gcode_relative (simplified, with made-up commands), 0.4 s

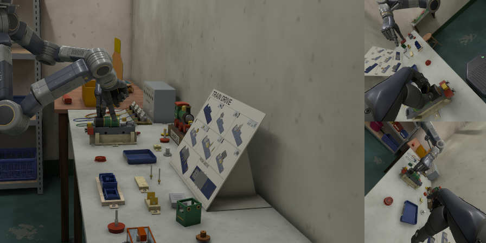R 471 -216 201, 30 14 -94, 21 96 21, 72, tips 15 -12 123, 15 106 124, 6 43 74, -10 40 67, -21 39 60. L 452 99 130, 1 -1 -100, 3 100 -1, 11, tips 20 -33 124, 24 -62 126, 5 -55 124, -10 -40 58, -21 -40 53. Base. Camera 269 -1730 517, 27 94 -22, 96 -27 5

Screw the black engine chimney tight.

T1 G91 G1 X0.0 Y0.0 Z0.0 A0.0 B0.0 C0.0 S71.6
T2 G91 G1 X-0.4 Y0.2 Z0.2 A0.0 B0.0 C0.0 S23.5
T2 M100 (thumb) -2.4 6.8 0.2
T2 M100 (index) 0.1 -5.6 -0.7
T2 M100 (middle) 0.9 -9.8 0.9
T2 M100 (ring) 0.1 0.0 1.9
T2 M100 (little) -0.4 0.0 1.8
